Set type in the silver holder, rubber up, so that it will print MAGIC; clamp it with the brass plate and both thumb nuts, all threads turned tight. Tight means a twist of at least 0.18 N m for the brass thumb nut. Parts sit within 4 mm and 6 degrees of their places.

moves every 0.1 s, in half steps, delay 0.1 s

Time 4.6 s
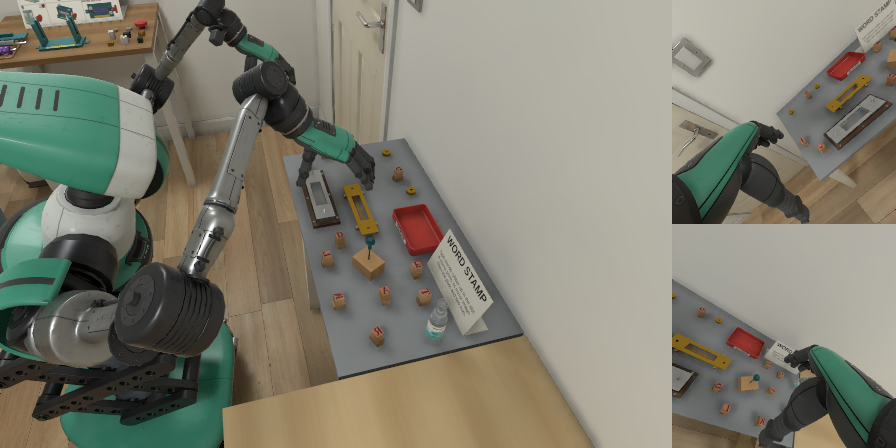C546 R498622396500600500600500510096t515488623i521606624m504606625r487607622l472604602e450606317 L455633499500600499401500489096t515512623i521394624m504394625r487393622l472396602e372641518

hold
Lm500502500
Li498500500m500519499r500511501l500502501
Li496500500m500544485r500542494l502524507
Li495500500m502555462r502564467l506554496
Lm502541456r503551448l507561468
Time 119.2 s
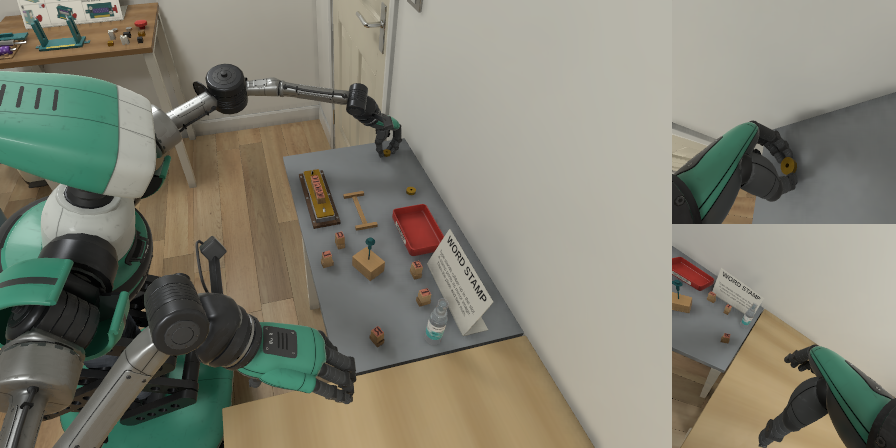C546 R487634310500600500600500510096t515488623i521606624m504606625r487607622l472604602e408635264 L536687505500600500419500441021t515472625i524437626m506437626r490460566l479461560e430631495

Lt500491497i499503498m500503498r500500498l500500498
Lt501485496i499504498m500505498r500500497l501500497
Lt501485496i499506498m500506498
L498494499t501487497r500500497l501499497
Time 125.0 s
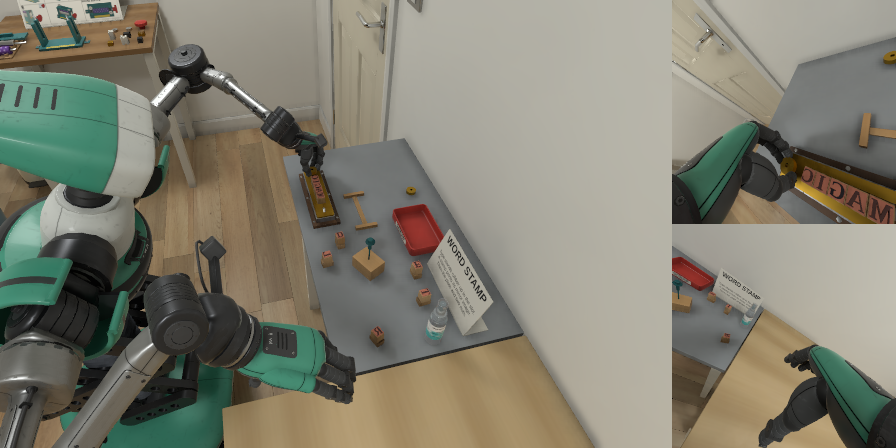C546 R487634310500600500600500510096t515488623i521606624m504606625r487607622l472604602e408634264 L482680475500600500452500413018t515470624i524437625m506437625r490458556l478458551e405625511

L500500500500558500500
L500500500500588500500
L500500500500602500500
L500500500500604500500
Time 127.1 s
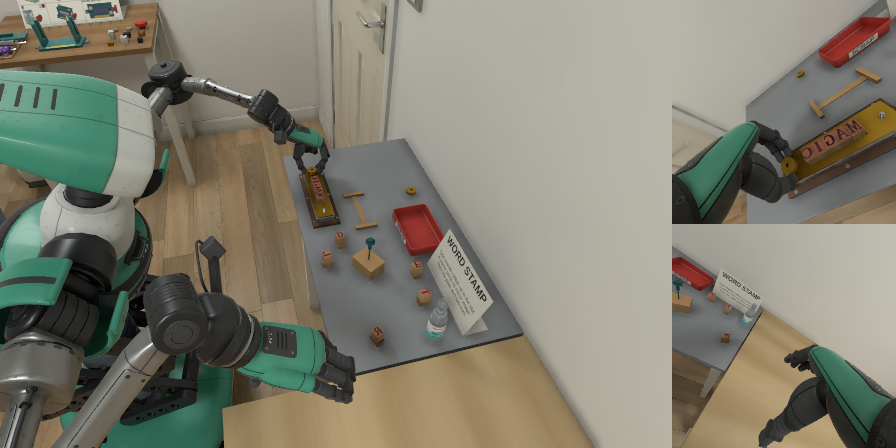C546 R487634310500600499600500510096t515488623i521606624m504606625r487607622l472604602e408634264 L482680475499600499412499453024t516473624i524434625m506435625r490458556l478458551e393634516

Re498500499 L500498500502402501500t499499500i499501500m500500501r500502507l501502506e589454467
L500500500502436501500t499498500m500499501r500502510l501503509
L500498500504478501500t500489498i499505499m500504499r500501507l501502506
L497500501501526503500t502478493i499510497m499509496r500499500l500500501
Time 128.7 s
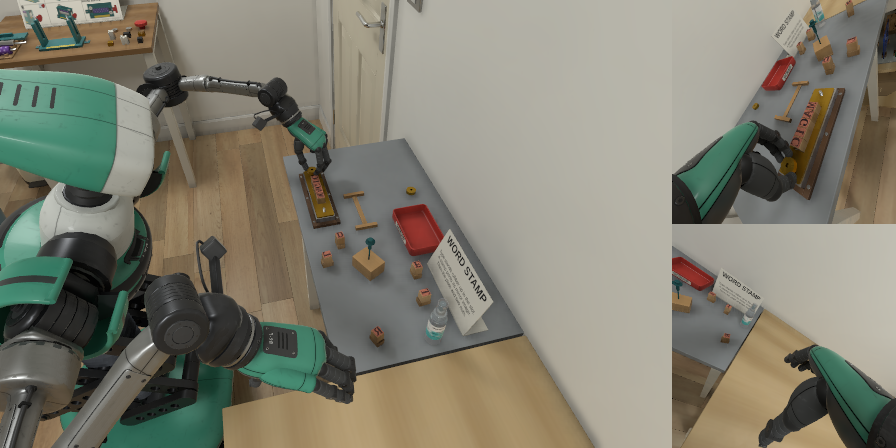C546 R487634310500600500600500510096t515488623i521606624m504606625r487607622l472604602e408634264 L482680476500600500405500532021t514471624i524435625m506435625r490459560l479460554e382639518

L500500500500402500500
Re500502500 L500498500500396500500e551470492
L500498500502390501500
L502496501503390499500e590454478
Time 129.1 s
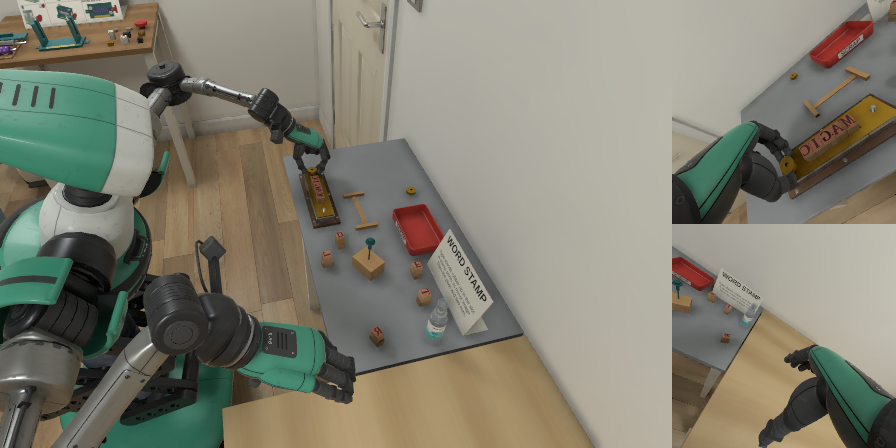C546 R487634310500600500600500510096t515488623i521606624m504606625r487607622l472604602e408634264 L482680476499600499408499461023t515472624i524434625m506434625r490459560l479460554e391634516

L502500501503396499500
Re500502500 L500498500502420501500t500497500i499504500m500503500r500501506l500501506e574466468
L500500500502460501500t501490498i499505499m500504499r500501505l500501505
L500500500502506501500t502478493i498509497m499509497r499500502l500500501
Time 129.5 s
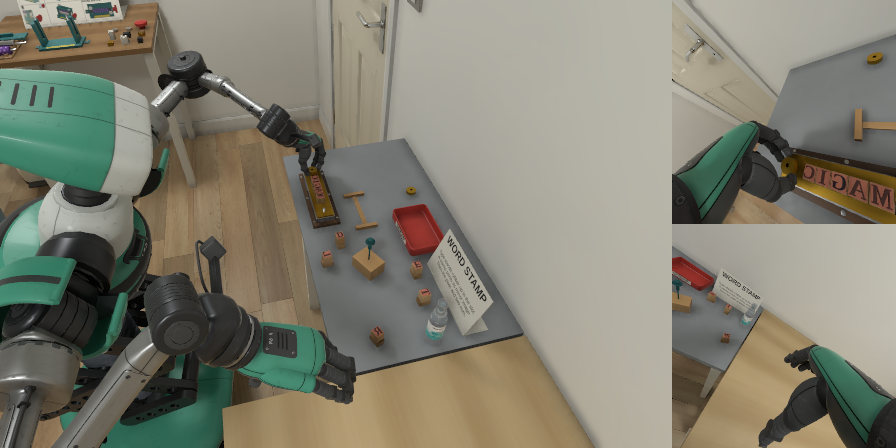C546 R487634310500600500600500510096t515488623i521606624m504606625r487607622l472604602e408634264 L482680475500600500451500413022t514472624i524435625m506435625r491460563l479461557e405628511

L500500500502552501500t504472489i498512496m499511495r500500497
L499500502499586502500t503475491i498511497m500510496r500500497l501499497
L499498502499604502500t503477492i499512496r500500497l501499498
L500498500500610500500t502479493r500500497l501499498
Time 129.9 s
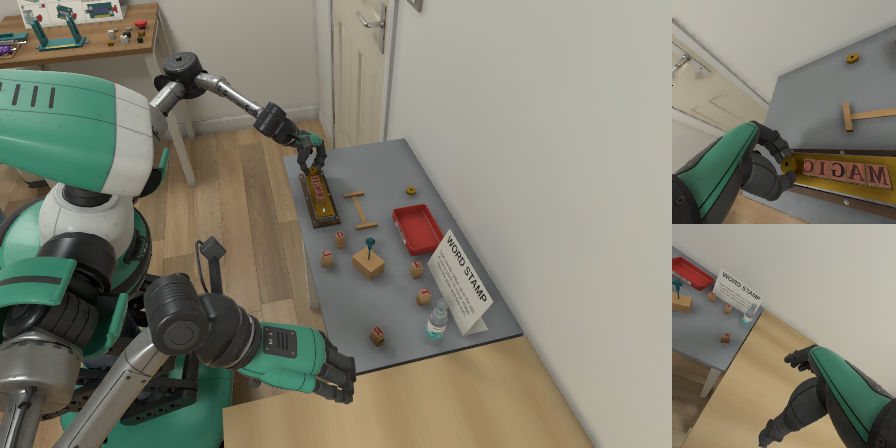C546 R487634310500600500600500510096t515488623i521606624m504606625r487607622l472604602e408634264 L482680476499600500419499442018t515469624i523435625m506437624r490460562l479460556e392634516

L501498498499608497500t502480493i498511496m500508497l500500498
L499498497499604497500t502483495i498509498m499507498r500499497l500500498
L498498499499598497500t502484495i498508498m499506498l500500498
L500498500499584497500t501490497i499505498m500504498r500500499
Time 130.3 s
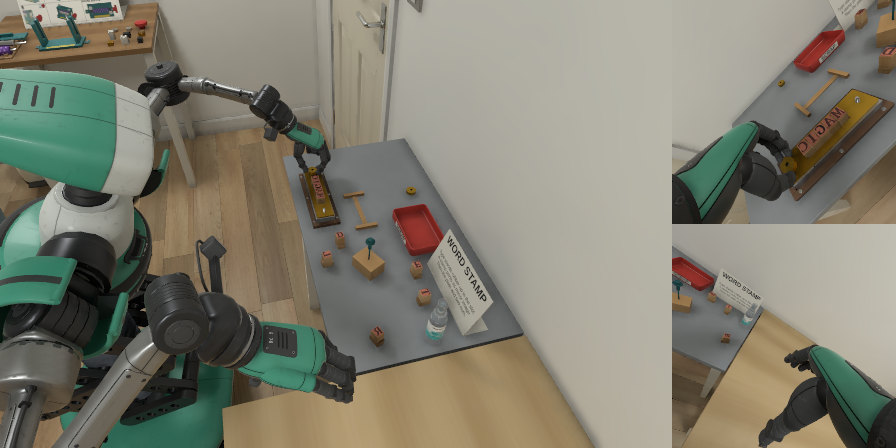C546 R487634310500600500600500510096t515488623i521606624m504606625r487607622l472604602e408634264 L482680476499600501401499516019t514469624i524436625m506436625r490459558l479459553e382639518

L500498500498548499500t500498499i500502499m501501499r500501501l500500501
L501498498500504500500t500501500i501500500m501500500
L498498499500456500500t500501500i500499500m500499500
L498498499500420500500t500501500i500498500m500498500
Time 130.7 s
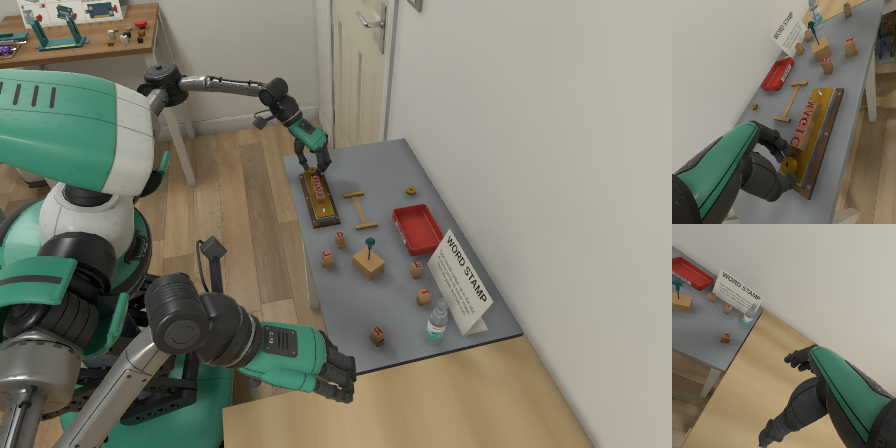C546 R487634310500600500600500510096t515488623i521606624m504606625r487607622l472604602e408634264 L482680476500600500407500538022t514472624i524435625m506436625r490460559l478459554e382639518

L498500499500404500500
Re500502500 L500500500502398501500i500499500e542478495
L502500501502392501500
Re500502500 L502498501503388499500e585454480
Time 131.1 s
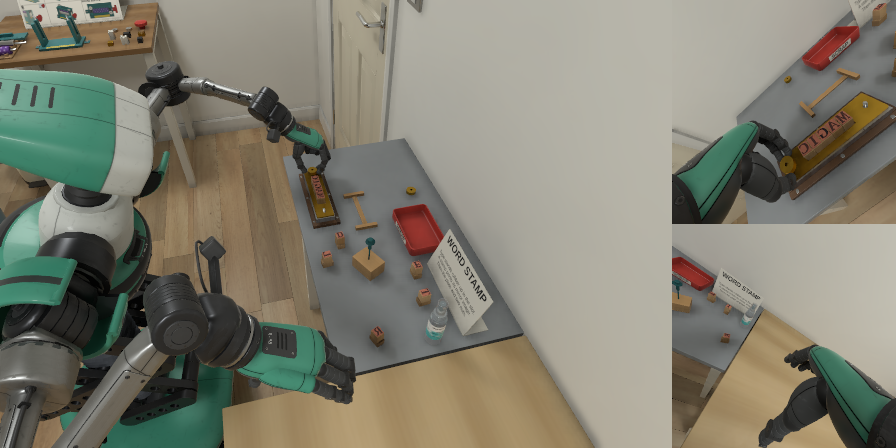C546 R487634310500600500600500510096t515488623i521606624m504606625r487607622l472604602e408634264 L482680475499600499405499469024t514472624i524433625m506433625r490460559l478459554e390636517

L500500500503394499500t501501500i500501500r500500502l501501502
L501496503504406499500t501498500m500502500r500500507l501502506
Re500502500 L499498502502444501500t501497500i500504500m500504500e555476476
L500498500502486501500t501500500i500499500m500499500
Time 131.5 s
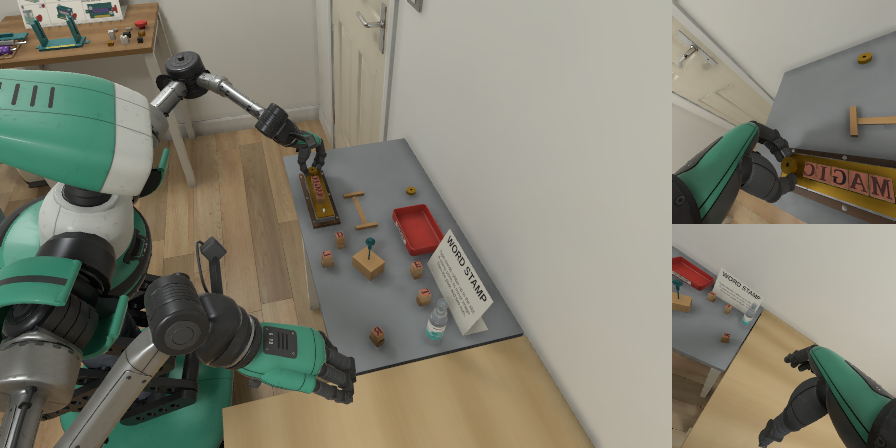C546 R487634310500600500600500510096t515488623i521606624m504606625r487607622l472604602e408635264 L482680475500600500449500414023t514472624i524434625m506435625r491460563l479461558e405629511

L499498502502534501500t501492498i499502499m500502499r499500500l500499500
L499500502499574502500t502482494i499506498m500506497r500500497l500500498
L499500502500598500500t503473491i498512497m499511496l501500497
L499500502500608500500t502473489i498513496m499511495r500500497l501500497
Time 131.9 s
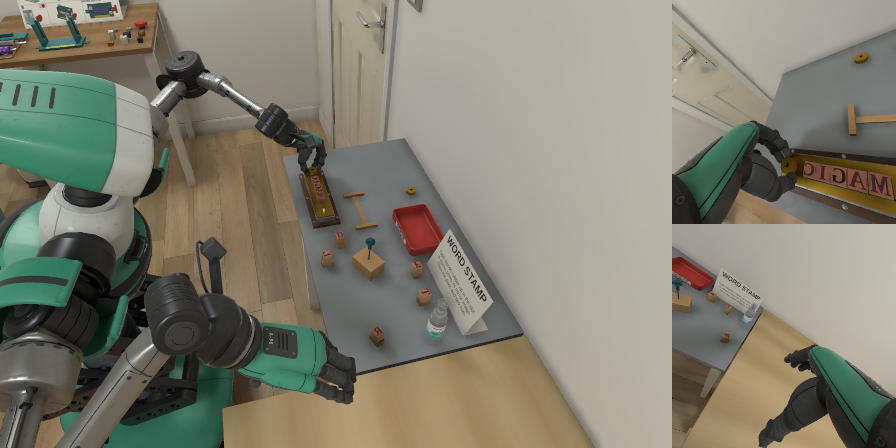C546 R487634310500600500600500510096t515488623i521606624m504606625r487607622l472604602e408635264 L482680475499600500424499436019t516469623i524435624m506436624r490460564l479461558e394633515

L499498502501608498500t502473489i498514496m499512495r500500497
L499498502501606498500t501475490r500500497l500500497
L500498500499602497500t501476491i499513496m500511496r500500497
L500498500498596499500t500480493i499511497m500509497l500500498
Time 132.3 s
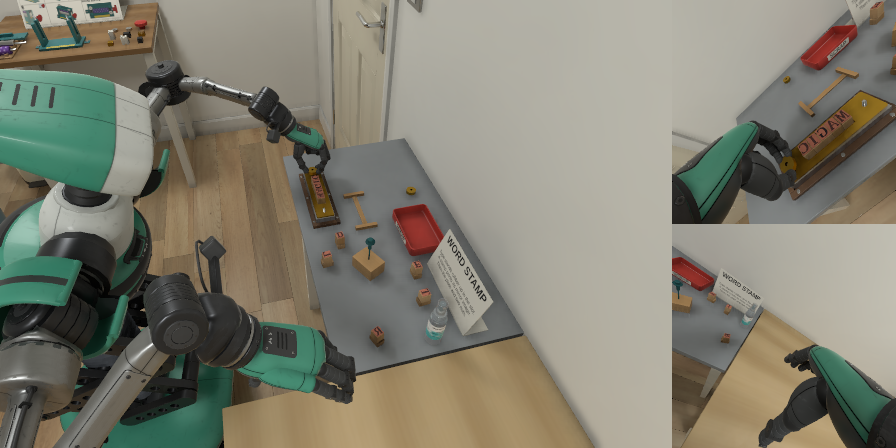C546 R487634310500600500600500510096t515488623i521606624m504606625r487607622l472604602e408635264 L482680475499600501400499508017t516468623i524436625m505437624r491460560l479461555e382639518

L500498500498564499500t500491498i499504499m500504499r500499500l500500501
L500498500499522497500t501500500i499499500m500500499r500500502
L500498500500474500500t501500500i499498500m500499500
L498500499500432500500t501500499i500498500m500498500
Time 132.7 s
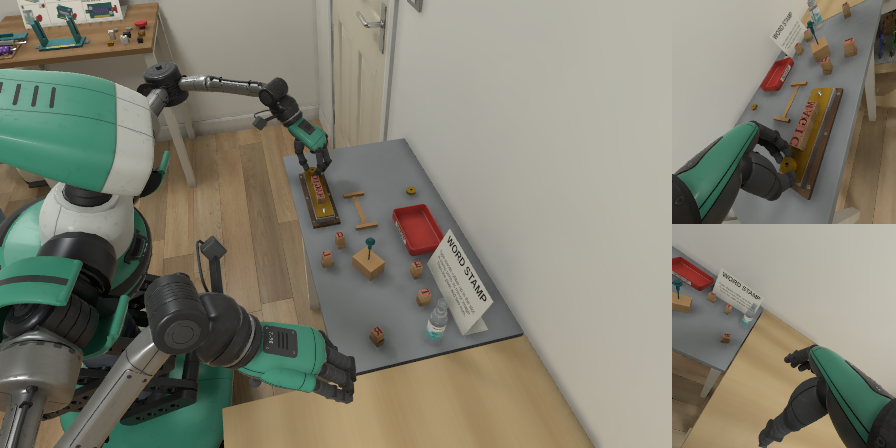C546 R487634310500600500600500510096t515488623i521606624m504606625r487607622l472604602e408635264 L482680476500600500409500541020t516470624i523435625m505436624r491460560l479461555e382639518

L498500499500408500500
L500500500500400500500
Re500502500 L502498501500394500500e558468492
L502498501503390499500
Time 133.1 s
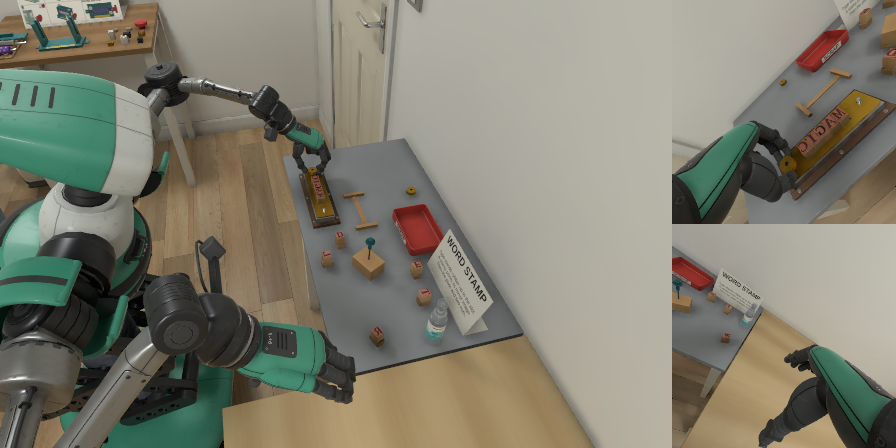C546 R487634310500600500600500510096t515488623i521606624m504606625r487607622l472604602e408635264 L482680475499600499403499476022t516470623i524433625m505434624r491460561l479461555e388637517

Re500502500 L502496501504392499500e591450474
L500500500502398501500i500501500m500502500
L500498500502426501500
L500500500502466501500t500498500i500501500
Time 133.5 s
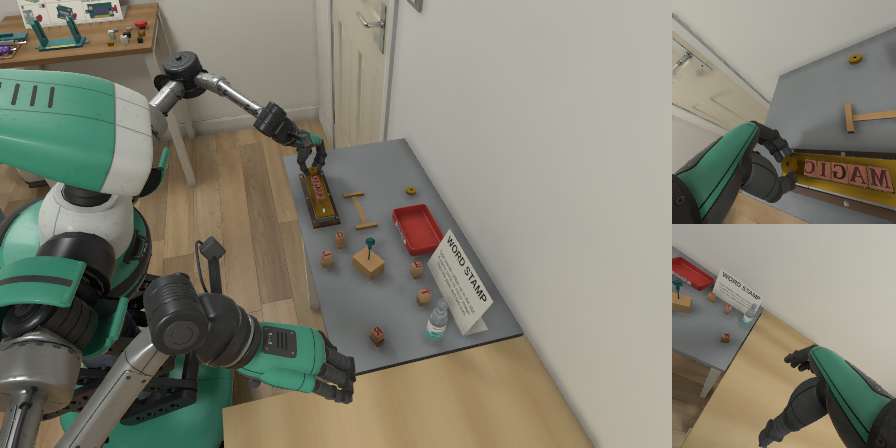C546 R487634310500600500600500510096t515488623i521606624m504606625r487607622l472604602e408635264 L482680475500600500445500416022t516471623i524434625m505435624r491460561l479461555e405629512

hold
Lt500497500
hold
hold
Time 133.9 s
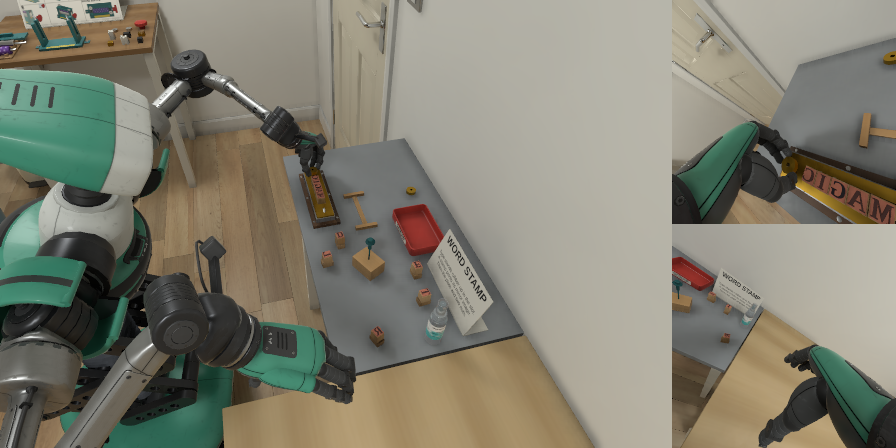C546 R487634310500600500600500510096t515488623i521606624m504606625r487607622l472604602e408635264 L482680475500600500452500412021t516471624i524434625m505436624r491460561l479461555e406628511

L502500501t499501500i500502500m501501501r499500505l500500504
L502498501500508500500t499495499m501501500
L502500501500540500500t501483495i499507498m501506498r500499501l500499501
L500500500500574500500t502472490i498512496m500511495r500500497l501500497
L500498500500596500500t502475491i498510496m500510495r500500497l501499497
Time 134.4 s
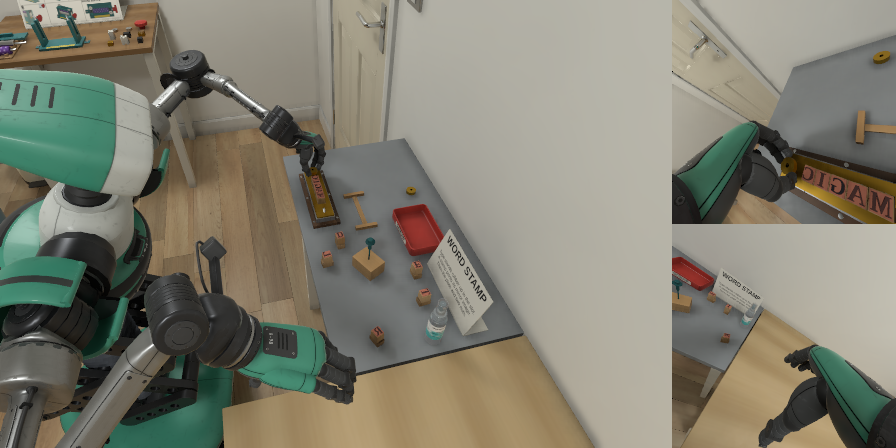C546 R487634310500600500600500510096t515488623i521606624m504606625r487607622l472604602e408635264 L482680475499600500436500423019t516470624i523436625m506437625r490460564l479461558e399631514

L500498500500608500500t502474490i498512496m500512495r500500497l501499498
L500498500498610499500t502476492i499511497m500511496r500500497l500500498
L500498500499606497500t502478492i499510497m500510496l500500498
L500498500499600497500t501480493i499509497r500499497l500500498
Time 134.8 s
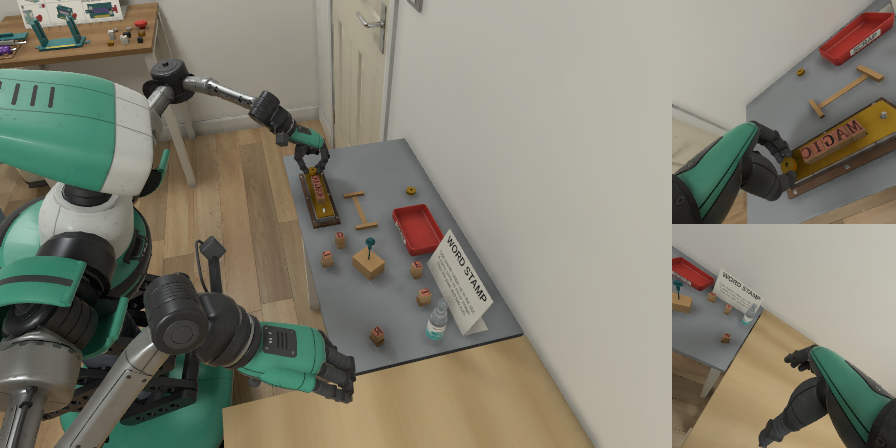C546 R487634310500600500600500510096t515488623i521606624m504606625r487607622l472604602e408635264 L482680475498600501401499490018t516469624i524436625m506437625r490460560l479460555e384638518

L500498500499594497500t501484495i499507498m500507497r500500498
L501498498499564497500t500493498i500503499m500503499r500500499
L501498498498524499500t500501500i500499500m500499500r500501502l500500501
L501498498500474500500r500500502
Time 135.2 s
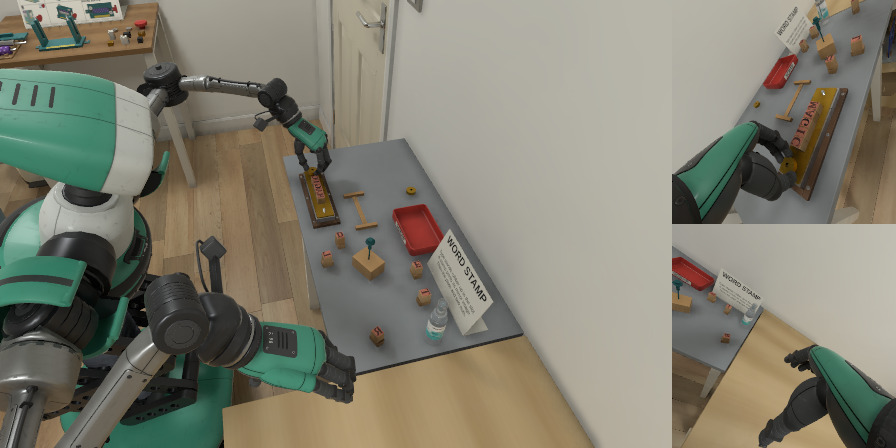C546 R487634310500600500600500510096t515488623i521606624m504606625r487607622l472604602e408635264 L482680475500600500410500544019t515470624i524436625m506437625r490460558l479460553e383639518

L498500499500432500500t500501500i500498500m500498500
L498500499500408500500i500498500m500498500
L500500500500398500500t501501500i500498500e535482497
L502498501503392499500
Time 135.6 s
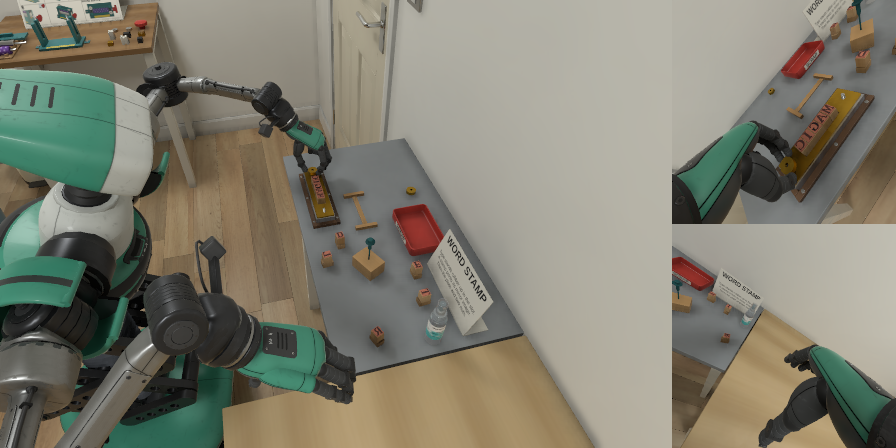C546 R487634310500600500600500510096t515488623i521606624m504606625r487607622l472604602e408635264 L482680475499600499400499496023t515472624i524434625m506433625r490460560l478460554e385638517

Re498500499 L502496501503388499500i500501500e580458483
L500500500503392499500t500501500i500501500r500500501l500500501
L502496501503398499500t499500500i500499500r500500504l500501504e593460468
L500498500502426501500t499497500i500503500m500504500r500500506l501501505
